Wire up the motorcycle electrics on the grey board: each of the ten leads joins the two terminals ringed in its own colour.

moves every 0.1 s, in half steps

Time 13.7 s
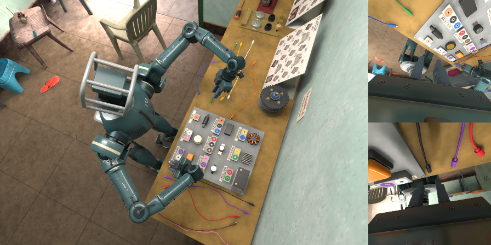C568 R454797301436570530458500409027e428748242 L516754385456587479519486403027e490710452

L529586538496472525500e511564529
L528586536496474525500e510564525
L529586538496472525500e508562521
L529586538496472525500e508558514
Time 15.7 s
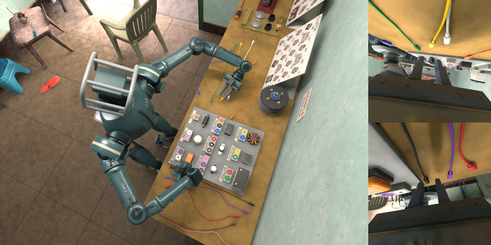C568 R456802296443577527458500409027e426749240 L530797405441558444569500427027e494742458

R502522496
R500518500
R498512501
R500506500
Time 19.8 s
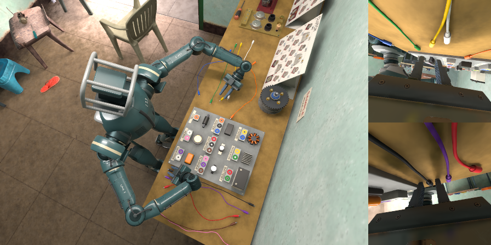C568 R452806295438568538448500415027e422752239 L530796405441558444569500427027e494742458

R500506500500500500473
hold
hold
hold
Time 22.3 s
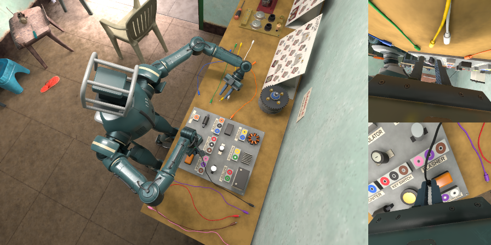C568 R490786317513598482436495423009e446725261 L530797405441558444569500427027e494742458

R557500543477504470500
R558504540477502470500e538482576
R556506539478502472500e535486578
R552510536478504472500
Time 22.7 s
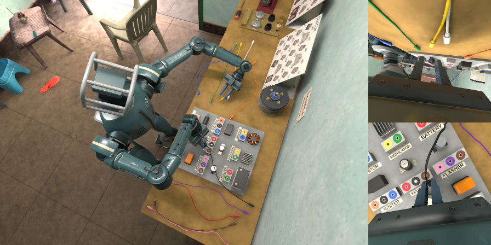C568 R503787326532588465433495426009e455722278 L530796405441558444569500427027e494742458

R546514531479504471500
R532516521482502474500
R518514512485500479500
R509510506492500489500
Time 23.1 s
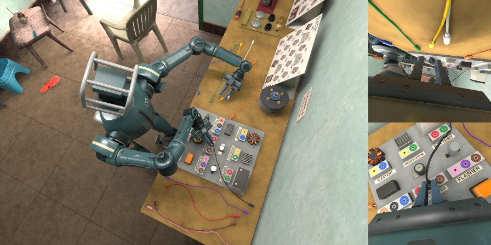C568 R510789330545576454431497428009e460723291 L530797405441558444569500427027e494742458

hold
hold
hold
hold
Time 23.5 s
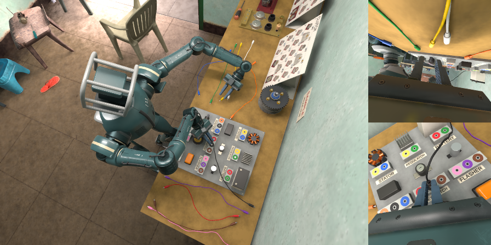C568 R510790331548574452431498428009e460723291 L530797405441558444569500427027e494742458

hold
hold
R502512499499500498500 L501516504
R503524500497500495500 L500532507
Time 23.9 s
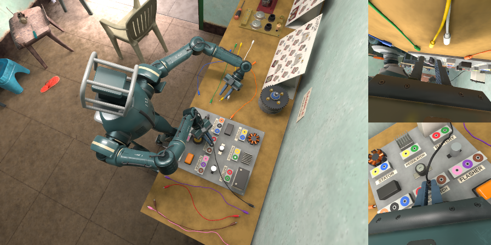C568 R511791331548573452431498428009e460724291 L530798405441558444569500427027e494743458

R501526502 L500538507
R501518502 L501536504
R500518500 L500530500
R500522500501500502500 L502522499500498500473e499518498
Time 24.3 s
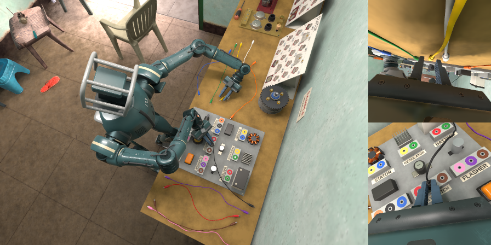C568 R511795331550572451431499428009e461727293 L530805406441558444569500427027e495746456

R498534501503500505500 L502512499
R497540502506500508500
R498532504
hold
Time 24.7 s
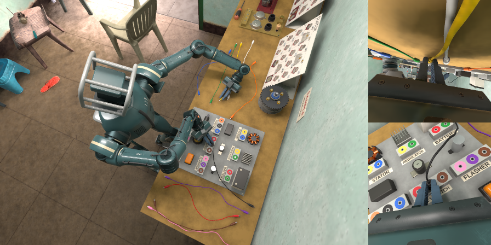C568 R511797331549571450430499429009e461728293 L529806406441557443569500428009e495747456

hold
R498522501503498505510 L505494497504504492500
R500510500501498502508 L505482494507508483500
R503496498499500498500 L503458490509512474500
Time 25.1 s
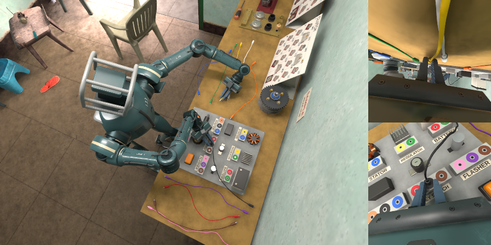C568 R510798331549572451431498428017e461728293 L530805405443563447567498426009e494746458

R506494498 L505442489511512470500
R500492500 L506432484511514468500
R498492501502500499500e497488502 L508428477511514468500
R495486506508506497500 L513428469511514468500e498460497
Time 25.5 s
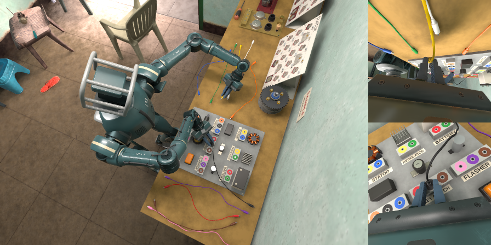C568 R511797331550571451430499428017e461727293 L531791402455579458557489419009e491738462

R491476511515512494500 L516432464513514469500e505460487
R489458512521518492500 L521440453511514468500e514462475
R486442512525522490500 L524450447511514468500
R491428509528524488500 L526460440511514468500
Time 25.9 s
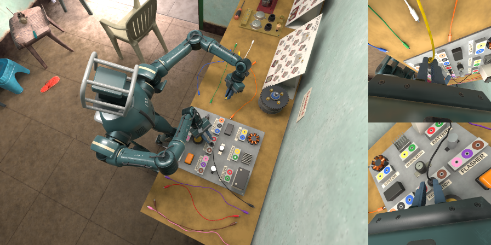C568 R509789333548576456422513438017e460724290 L536778392472591470545484412010e493730457

R497418502528524488500 L530468435510514469500
R502414499528524488500 L532476431511514468500
R505414494528524488510e480468472 L534484430511512468500
R510420483528524488500e478470469 L534486430511512468500
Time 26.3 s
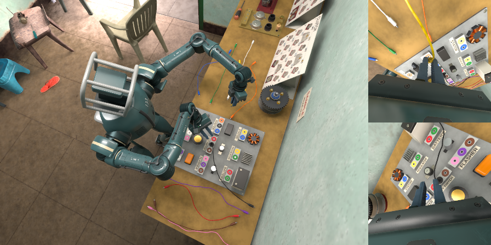C568 R509772334548579463416530455017e456717284 L542772380489597479533483407010e499724446

R518424470526524489500e476476463 L534488430511514468500
R527438454528524490500e476488456 L535492429510514466500
R535452441529524489500 L535500429510514466500
R539470434528524488500 L534512430511514468500
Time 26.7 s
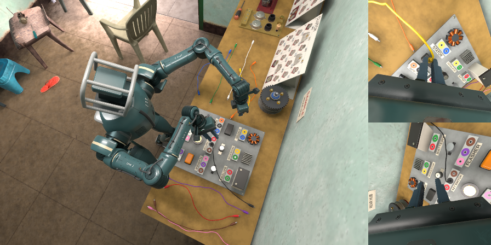C568 R514756324549583472413545482027e451715274 L551770362515598488517485403010e502719432

R543484428528524488500 L532528434511514468500
R543496426526524489500 L526548447511514468500e509502454
R543500426526524489500 L520562462511514468500e507508468
R544502427528524488500 L514568478510512466500e506512481
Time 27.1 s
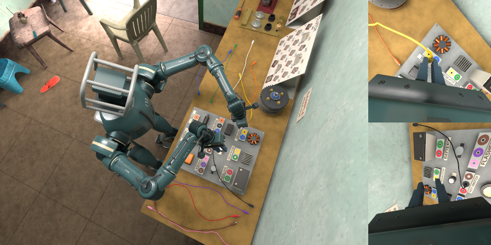C568 R523754308551584480416554509027e446720263 L557780350537593494504492400010e505720422

R543502426528524488500 L509566491510512469500e505512489
R543502426527524486500 L503550498509512474500
R543502426527524486500 L500532500507510478500
R543502426528522488500e486522476 L498516501
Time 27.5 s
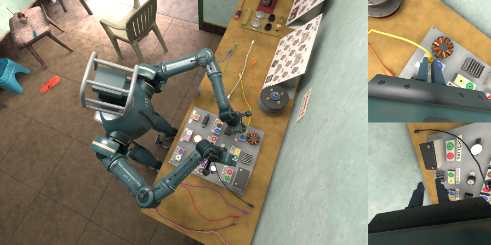C568 R533755292556582488425557535027e442726256 L558791349555583496494499400010e506722420

R543502426526522489500e487516482 L500506503502502496500
R543504426526524489500
R543506426528524488500
R541514427528524488500
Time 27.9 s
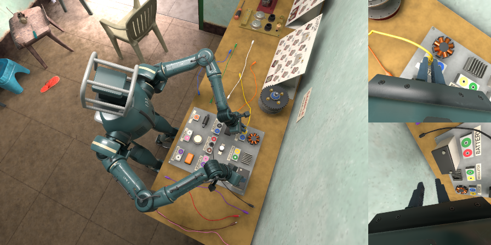C568 R542755275562579495438552559027e441731253 L557791349557582496493500400010e506722420

R543524428528524488500
R540538435528524488500
R537550442528524488500
R532560451528524488500
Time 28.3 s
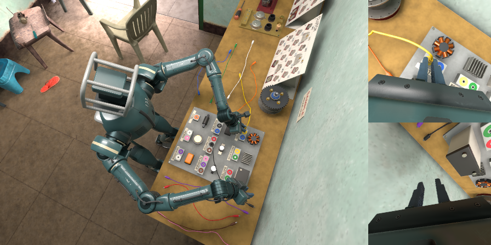C568 R551763261568574499455542579027e441739252 L557791349557582496493500400010e506722420

R527568462528524488500
R523576469526524489500e496544498
R518580477525524487500e492542496
R515582480527526486500
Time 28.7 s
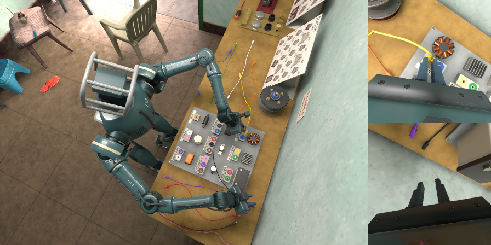C568 R556779254574567501474527592027e441748252 L557791349557582496493500400010e506722420

R513580481528524488500
R514566485525520490500e499558513
R513552491522518489500e502574523
R510544493520518491500e501582533
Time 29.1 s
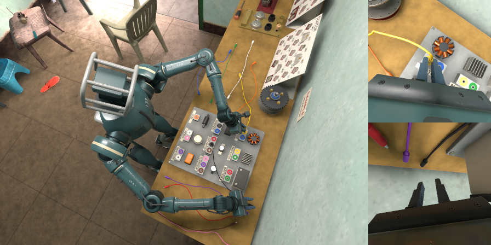C568 R559794251580561501491510599027e440762254 L557791349557582496493500400010e506722420

R505538489519518492500e500574534
R504528492515514494500e502552530
R502514496e503526518
hold
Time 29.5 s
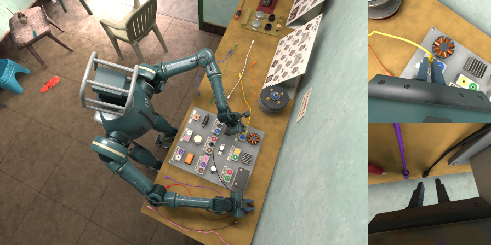C568 R560800249582557500500500600027e441773260 L557791349556582496493500400010e506722420

hold
hold
R504500502499506498500e507530531 L502508499
R500510497499514498500e513556560 L503516498502498499500
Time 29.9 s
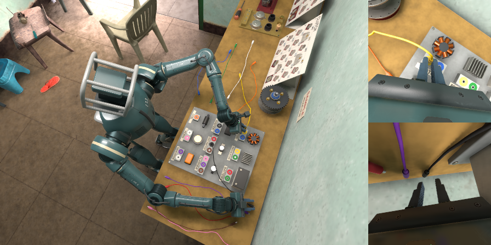C568 R560800249582557499501500600027e441776263 L557791349557582496493500400010e506722420

R497524495501520502500e513556567 L505522497503498498500
R496524491501518502500e510538552 L502518496
R499520496e506520533 L502516499
R499516498500502500473e503510518 L501518502
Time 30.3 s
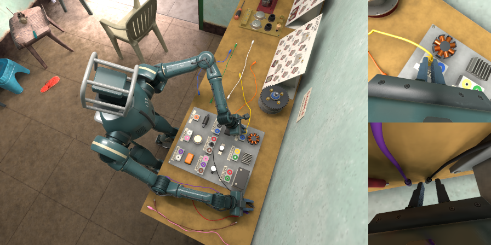C568 R559804248581557490513500599027e443784274 L558796349557582497494501400010e506724418

R500510500e501506512 L500524500
Re501504509 L498534501500500503500
L498546501500500507500
L498550501501502509500
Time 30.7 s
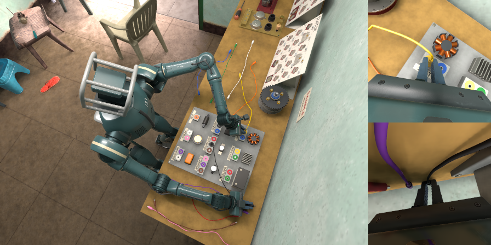C568 R559805248581557490513500599010e444785276 L558798349558581497494501400010e507726417

hold
L497552502
hold
hold
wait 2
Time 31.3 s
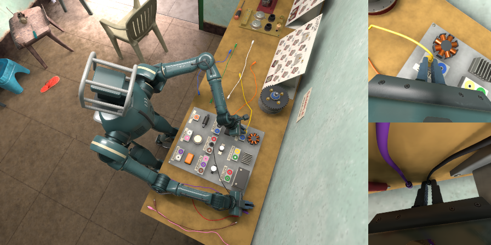C568 R559805248582557490513500599010e444785276 L558798349559581497494500400010e507727417

R508506497
R510508498
R509510499
hold
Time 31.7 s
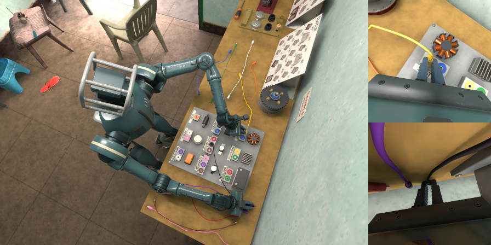C568 R559805248582557490513500599010e444784276 L558798349559581497494500400010e507727417

hold
R503498500493494500500 L498530501502500506510
R503486500484486499500e498506504 L498514501503500500508
R498466501478478496500 L503498500
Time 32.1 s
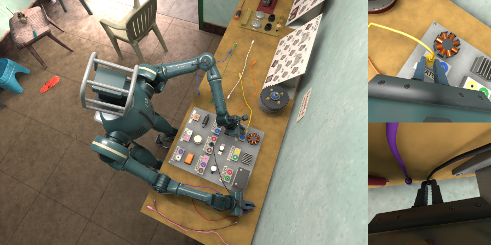C568 R560804248582556490508505600010e444785276 L558800349559581498494502400019e507727417

R492450503475474496500 L502496499
R487440502472474495500 L502494499
R487436506472474495500 L498492501498500501500
R486436512472472495500 L493486500495496506500
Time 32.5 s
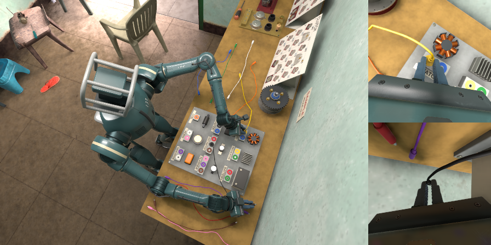C568 R557790249586551497487528595010e442785272 L558798349558581497494501400018e507726418

R483436514473472497500 L486480500490490514500
R478438518473474497500 L477466502487486524500e494482516
R477442523472474495500 L470454502484484529500e492476520
R474446528474472494500 L467442501484482529500
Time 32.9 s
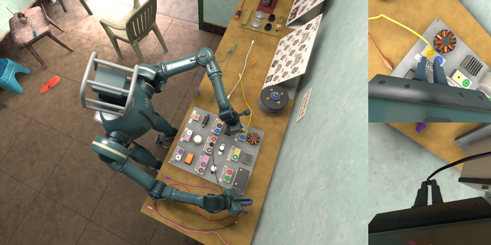C568 R552777254587549504470548583010e439784267 L553790349544590494506490401018e506723421

R471448532474472494500 L467436506484480529500
R469454536472472495500 L470432509484482529500
R468458542473472497500e484494477 L474434516482482530510
R469462546473474497500 L471450532482482530500
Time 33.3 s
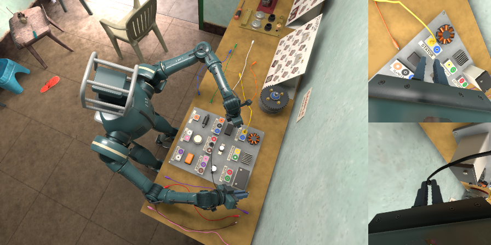C568 R546767262587547512457564564010e436783263 L546776352525596486523480405024e504719427

R470466551472474495500 L466468549484482529500
R470472555472472495500 L464488560484482529500
R471476557473472497500 L465502561484480529500
R477480560473472497500 L464512564484480529500e476522570
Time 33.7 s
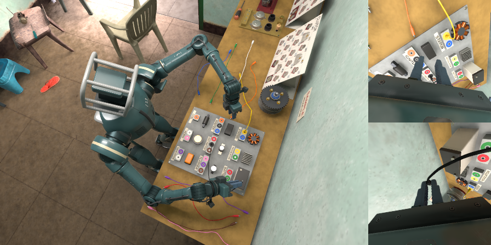C568 R539761274586548520448576539010e434782260 L538773364507597476542475412028e500722442

R479482564472474495500 L466516563484482529500e470524572
R480488565474474494500 L467518560484482529500
R482492564475472496500 L465520561482482530500
R484496565473472497500 L468520562482482530500
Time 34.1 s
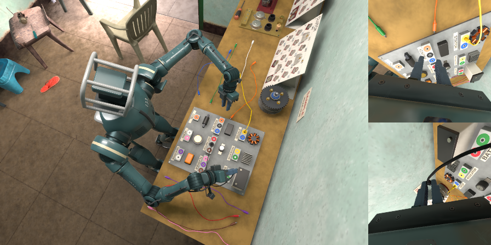C568 R535758288583550527446583512010e435781260 L531777378491592463559475423028e493729457

R487498568472472495500 L468522562484482529500
R488500567472474495500 L467526557484482529500
R488502567473474497500 L466530556484482529500
R490502566473474497500 L466536553484482529500
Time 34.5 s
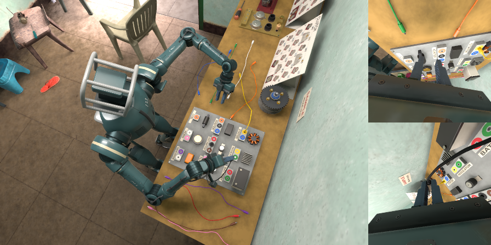C568 R532758303578553532449585483010e438779261 L523783391478583449574480435028e483737470

R490502566472472495500 L468542549484482529500
R488502567472472495500 L469548543484482529500
R488504567473472497500e520482511 L470552538484482529500
R490502566473474497500e522476511 L474552528484482529500
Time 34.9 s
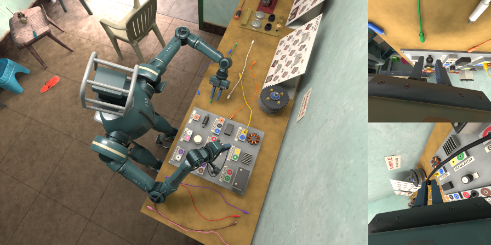C568 R530759316574557536457581459010e442775264 L517792399470572437584488447028e474742477

R490502566473474497500 L478548521484482529500
R490502566474472494500 L485538513486484525500
R490504566472472495500 L491526509488488518500
R490504566473474497500 L498512504494492509500
